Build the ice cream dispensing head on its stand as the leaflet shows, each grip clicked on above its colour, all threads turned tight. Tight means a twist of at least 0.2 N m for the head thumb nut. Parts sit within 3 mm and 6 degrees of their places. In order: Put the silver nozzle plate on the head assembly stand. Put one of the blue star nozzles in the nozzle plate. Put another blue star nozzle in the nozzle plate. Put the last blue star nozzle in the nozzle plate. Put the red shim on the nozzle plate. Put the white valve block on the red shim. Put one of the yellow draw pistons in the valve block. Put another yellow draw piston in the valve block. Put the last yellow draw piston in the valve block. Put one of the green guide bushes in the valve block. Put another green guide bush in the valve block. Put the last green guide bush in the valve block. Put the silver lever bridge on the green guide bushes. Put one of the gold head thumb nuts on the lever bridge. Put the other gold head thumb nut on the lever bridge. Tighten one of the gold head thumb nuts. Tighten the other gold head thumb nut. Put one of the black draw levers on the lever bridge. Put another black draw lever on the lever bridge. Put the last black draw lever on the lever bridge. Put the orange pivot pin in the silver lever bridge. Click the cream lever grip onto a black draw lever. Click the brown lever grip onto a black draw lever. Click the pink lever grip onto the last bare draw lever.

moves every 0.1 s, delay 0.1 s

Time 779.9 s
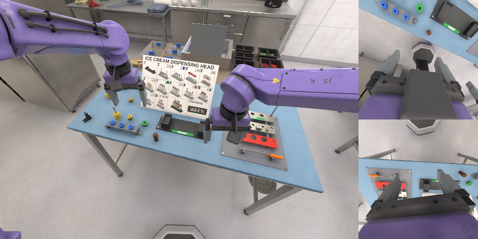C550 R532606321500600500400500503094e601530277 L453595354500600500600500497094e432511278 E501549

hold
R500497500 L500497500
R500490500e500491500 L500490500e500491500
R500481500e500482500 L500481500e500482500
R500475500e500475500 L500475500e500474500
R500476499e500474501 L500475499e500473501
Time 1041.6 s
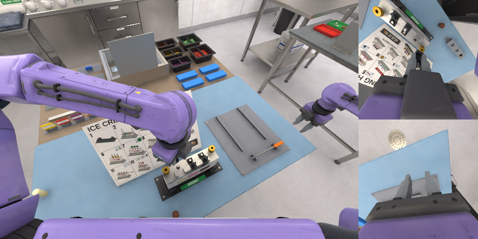C555 R642653349500600500529500404036e623570272 L494609293499600501442500418015e412541302 E500555

L508552495500507499500
L503543497
L500526499500501499500
hold
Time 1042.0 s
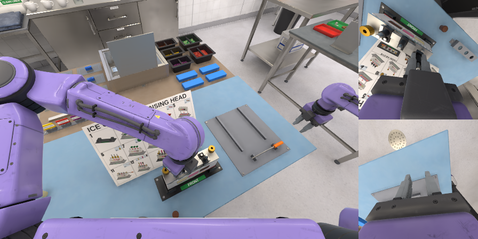C555 R641653348500600500529500404036e623570271 L498625291500600501433500426015e418551308 E500555

L500503500
hold
hold
L500503502500499501500
L500505503500498501500
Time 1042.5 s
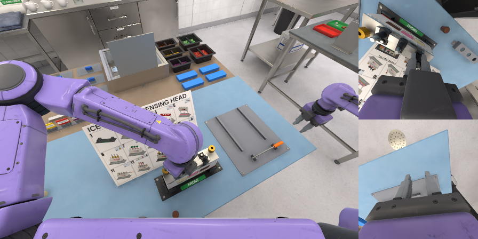C555 R641653349500600500529500404036e623570272 L498629291500600501433500426015e419553309 E500555

L500507503
L500508502
L500510501
L500512500e500510503
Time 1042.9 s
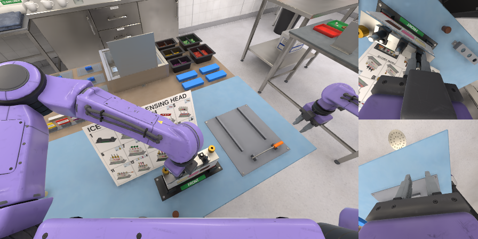C555 R641653349500600500529500404036e623570272 L498631292499600500434500425015e420554309 E500555

L500511500
L499510500
hold
hold
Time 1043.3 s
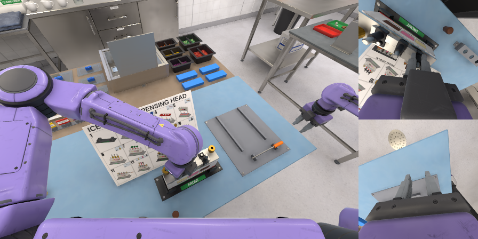C555 R642653349500600500529500404036e623570272 L498634292499600500434500425015e420556310 E500555

hold
hold
L500502499500500500513
hold
hold
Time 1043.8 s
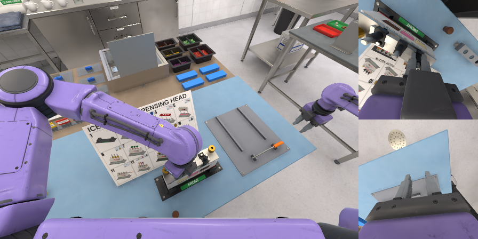C555 R642653349500600500529500404036e623570272 L498635292499600500434500425015e420557310 E500555

hold
hold
hold
L500487501
L499473501
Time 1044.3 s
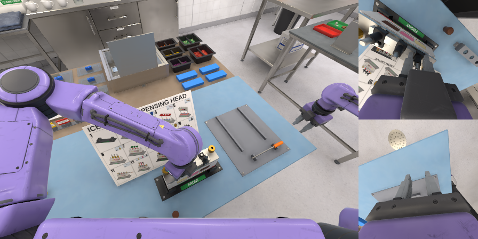C555 R642653349500600500529500404036e623570272 L498635292499600500434500425028e420557310 E500555

L498455501e490474491
L494444502500500500518e485470487
L483441507e473473482
L470447514e461479478
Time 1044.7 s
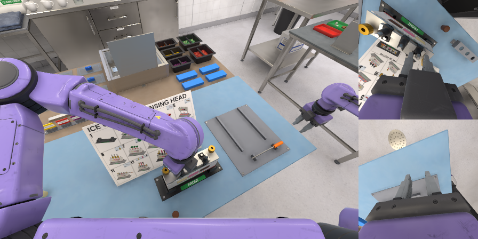C555 R641653349500600500529500404036e623570272 L498623292499600501434500425036e417550308 E500555

L456461522e448493475
L445476527
L438488529
L435493529
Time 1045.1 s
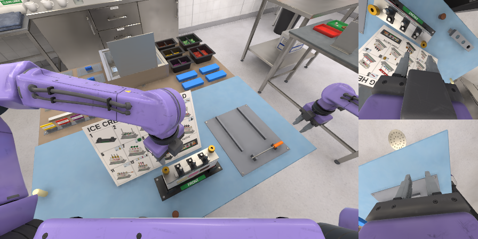C555 R641653349500600500529500404036e623570272 L486608298500600501434500425046e402545300 E500555

L434495527499501500500e446522461
L434496525
L433497524
L432497523
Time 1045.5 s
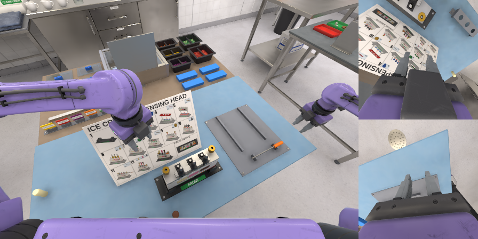C555 R642653349500600500529500404036e623570272 L465606308501600500434500425046e383552287 E500555

L432497522
L432496521500501501500
L431496520
L431496520
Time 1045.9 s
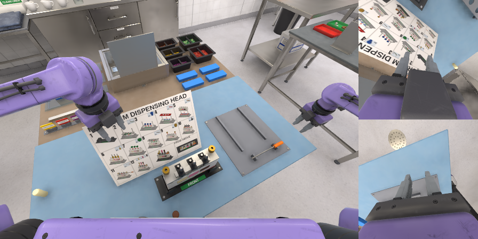C555 R642653349500600500529500404036e624570272 L443604315501600500433500426046e371558272 E500555

L431497519
L431498518
L430500518
L430503518500501501500
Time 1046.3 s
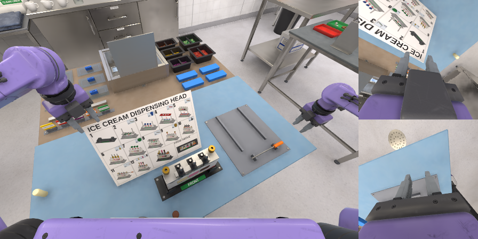C555 R642653349500600500529500404036e624570272 L420603322501600500433501426046e365564260 E500555

L431509518
L432515517
L435524516
L438533515
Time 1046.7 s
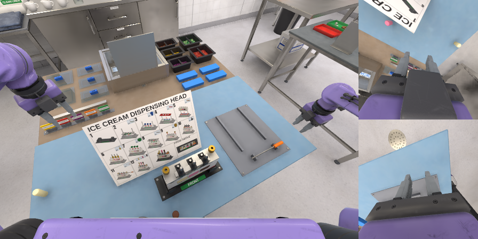C555 R642653349500600500529500404036e623570272 L398605328501600500432501427046e363568254 E500555

L445543514
L452551512
L462559509
L470564507
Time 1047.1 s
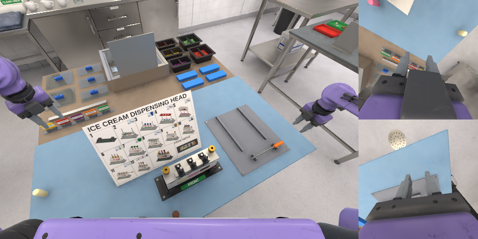C555 R642653349500600500529500404036e624570272 L380617333501600500432500427046e363570252 E500555

L479567504
L485566503
L491557501
L495544500
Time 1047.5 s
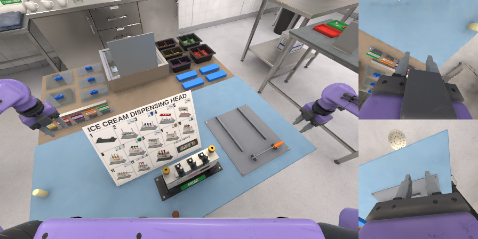C555 R642653349500600500529500404036e624570272 L372638335501600499432500427046e363572253 E500555

L498527499
L499513499
L500504500501501500500
hold
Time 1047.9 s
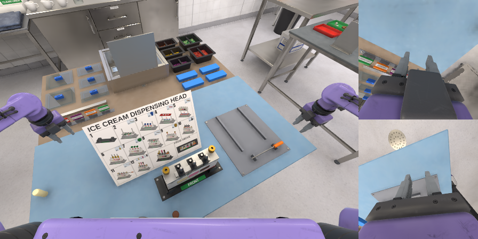C555 R642653349500600500529500404036e624570272 L370649335500600500432500427046e364572255 E500555

hold
hold
B496500502
B484500510
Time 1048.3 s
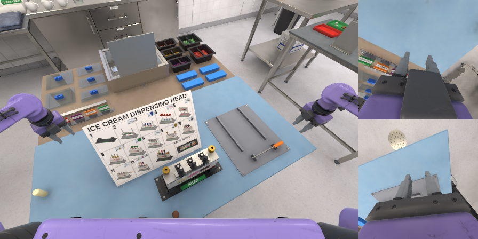C555 R642653349500600500529500404036e623570272 L370649336500600500431500427046e364573255 E500555

B468499521
R499497496 L499498495 B454499532
R498495495 B446498537
L498498495 B444498537
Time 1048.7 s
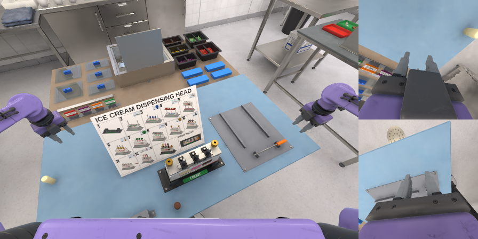C555 R641654348500600499529499404036e623570270 L370650335500600500431500427046e363572253 E500555

B449498534
B461499524
B478500513
R502503502 L502501505
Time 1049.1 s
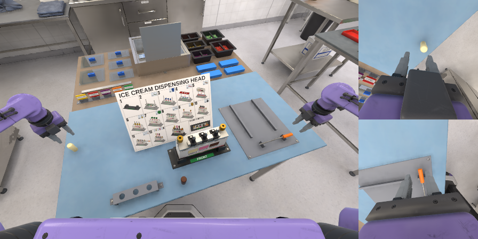C555 R642653350500600500529500404036e624570273 L370649336501600501431501427046e364573256 E500555

hold
L501502504
hold
hold
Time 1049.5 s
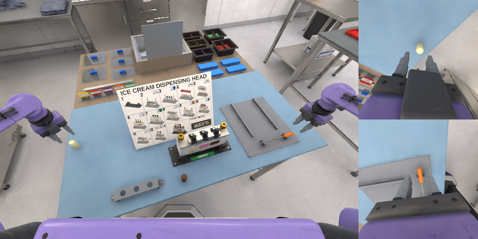C555 R641654348500600500529500404036e623570270 L370650335500600500431500427046e363572254 E500555

hold
hold
hold
R500509501 L500508501
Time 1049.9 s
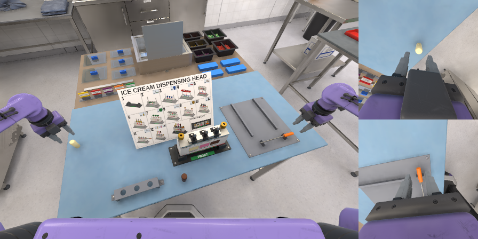C555 R642653349500600500529500404036e624570272 L370649336500600500431501427046e364573255 E500555

R500516500 L499515499
R500522500 L499520499499500500500
R501521501 L499520500
R501515501 L500514501
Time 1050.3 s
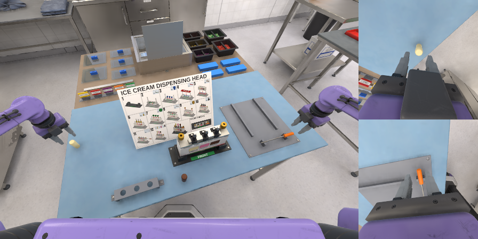C555 R642657349500600500529500404036e623571273 L370653335500600500432500427046e364573256 E500555

hold
hold
hold
hold
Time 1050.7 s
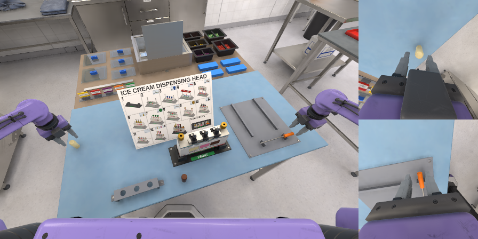C555 R642661349500600500529500404036e622572274 L370657335500600499431500427046e364573257 E500555

hold
R501510499
R502518498500501500500
R502522497
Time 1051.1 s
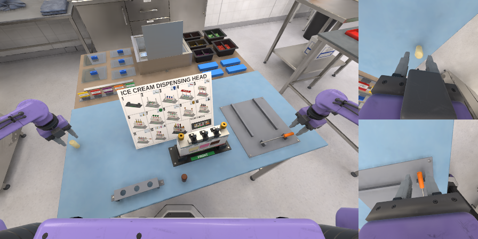C555 R642661349500600500529500404036e622572274 L370657335500600499431500427046e364573257 E500555

R501519498
hold
hold
R500501500
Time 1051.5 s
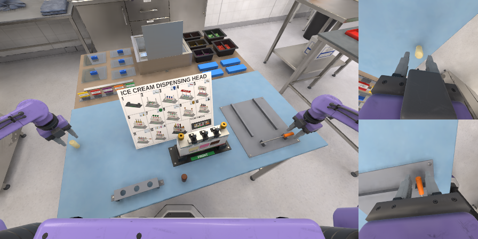C555 R642668348500600500528500404036e621575276 L370657335500600499431500427046e364573257 E500555

hold
R500500500500500500464
R500500500
hold
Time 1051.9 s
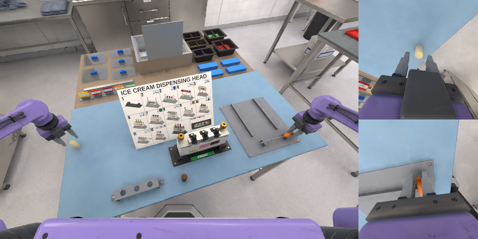C555 R642668348500600500528500404014e621575277 L370657335500600499431500427046e364573257 E500555

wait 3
R500488500
R497476500
R489460500
R478453499
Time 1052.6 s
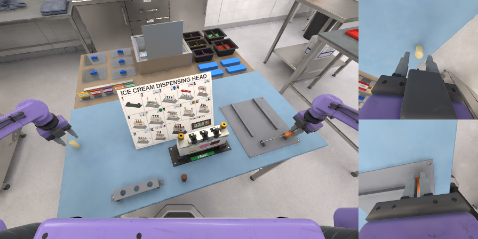C555 R642665348500600500528500404013e621574275 L370657335500600499431500427046e364573257 E500555

R464453498e510485479
R452459498
R445465499
R441468499
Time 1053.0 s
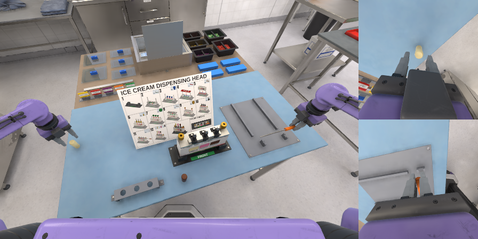C555 R632651348500600500528500404013e625568269 L370657335500600499431500427046e364573257 E500555

R440470499
R439470498500499501500
R440470498
R441472498e495491509
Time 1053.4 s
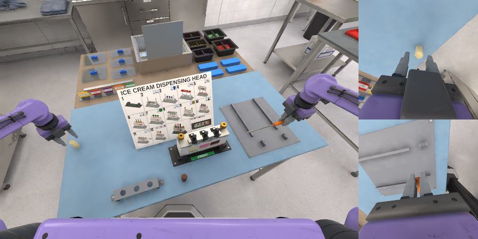C555 R613640348501600500528500404013e625564267 L370657335500600499431500427046e364573257 E500555

R445483498
R452496499
R467510499
R482518500
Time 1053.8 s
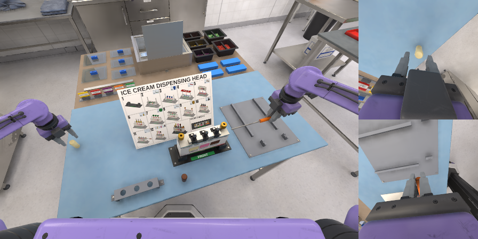C555 R594633347500600501529500404013e623561270 L370657335500600499431500427046e364573257 E500555

R493516499
hold
hold
R500500500
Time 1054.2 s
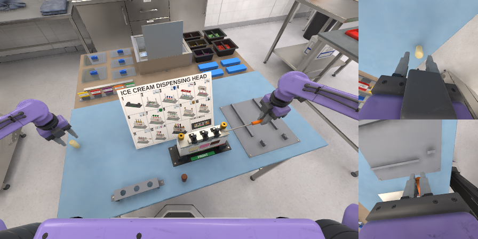C555 R590638347500600500529500404013e622562273 L370657335500600499431500427046e364573257 E500555

hold
hold
R497501500
R493502499
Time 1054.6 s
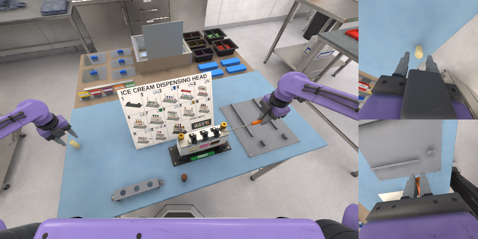C555 R590638347500600500529500404013e622562273 L370657335500600499431500427046e364573257 E500555

R491502498499500500500
R491501498
R492500498
R492500498
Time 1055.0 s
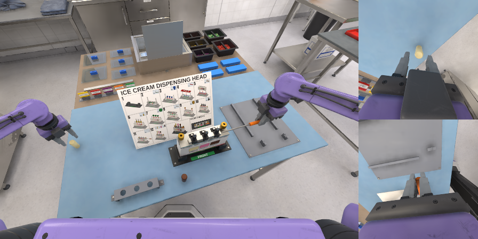C555 R587639347500600500529500404013e622561274 L370657335500600499431500427046e364573257 E500555

R493500498
R493500498
hold
R497500499
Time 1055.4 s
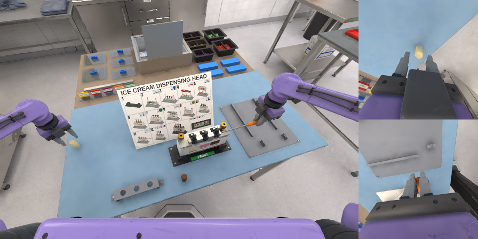C555 R584639346500600500529500404013e621561274 L370657335500600499431500427046e364573257 E500555

hold
hold
hold
R492499497
R483499495
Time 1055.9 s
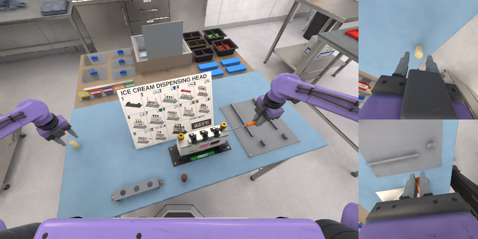C555 R584639346500600500529500404013e621561275 L370657335500600499431500427046e364573257 E500555

R475499493
R472500492
R472499491e496498506
R472499491
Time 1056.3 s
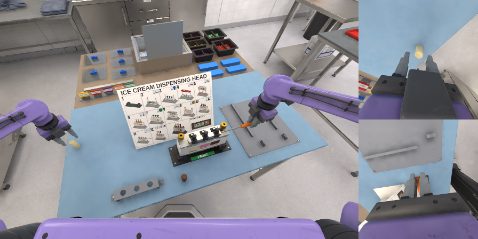C555 R576639344500600500529500404013e620559276 L370657335500600499431500427046e364573257 E500555

R472498491
R472499491
R472499491
R472499491
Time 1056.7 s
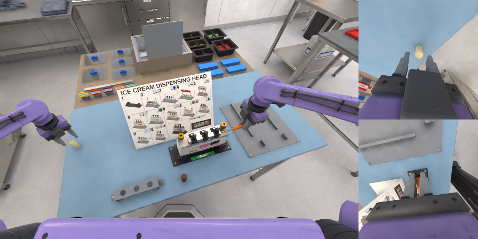C555 R567639341500600500529500404013e618558279 L370657335500600499431500427046e364573257 E500555

R472499492
R474499492
R479499494e492497509
R483500495e494499507
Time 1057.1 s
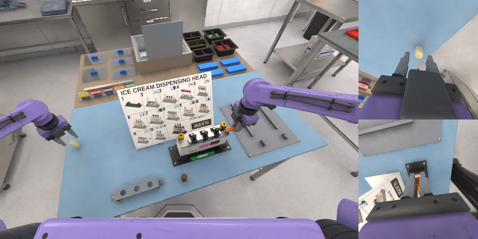C555 R558639338500600500529500404013e615556283 L370657335500600499431500427046e364573257 E500555

R487500496e496500505
R489500497e496500505
R493500498e498501503
R496500499
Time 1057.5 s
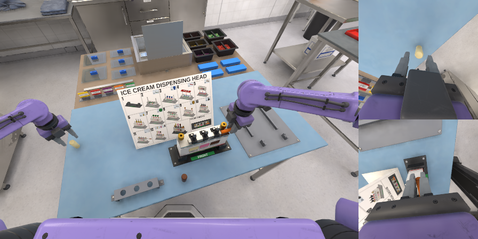C555 R553639337500600500529500404013e613556285 L370657335500600499431500427046e364573257 E500555

hold
hold
R499500500500501500510
hold
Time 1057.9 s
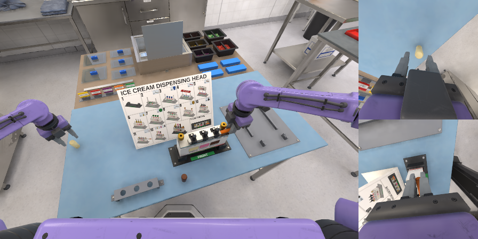C555 R553639337500600500529500404019e613556285 L370657335500600499431500427046e364573257 E500555

R501500500
R505500501
R510500503
hold
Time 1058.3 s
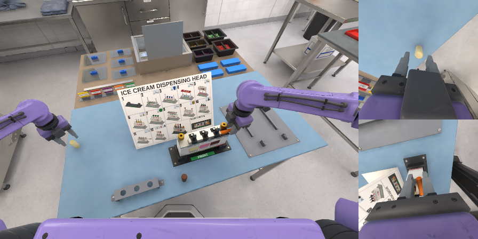C555 R554639337500600500528500404023e613556285 L370657335500600499431500427046e364573257 E500555

R506500502
hold
hold
hold
L498508499501500501500
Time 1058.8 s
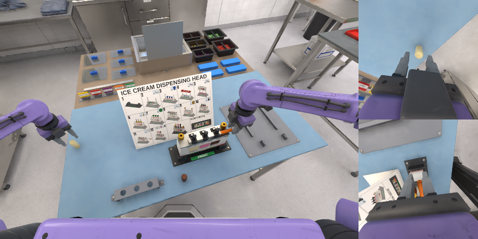C555 R556639338500600500528500404023e614556284 L370657335500600499431500427046e364573257 E500555

L497516499
L497524499
L498525500
L498522500
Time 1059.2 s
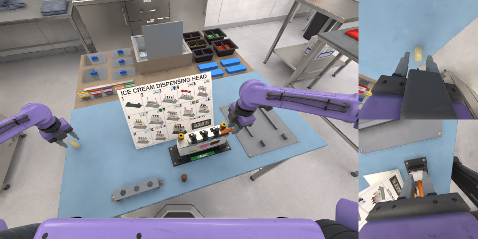C555 R556639338500600500528500404023e614556284 L369662335500600500431500427046e364573258 E500555

L499516500
L500509499
hold
hold
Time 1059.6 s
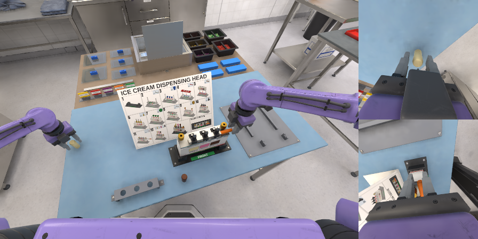C555 R556639338500600500528500404023e614556284 L369667335499600500431500427046e365574261 E500555

hold
L500500500500501500460
L500500500500501500460
L500500500500500500472
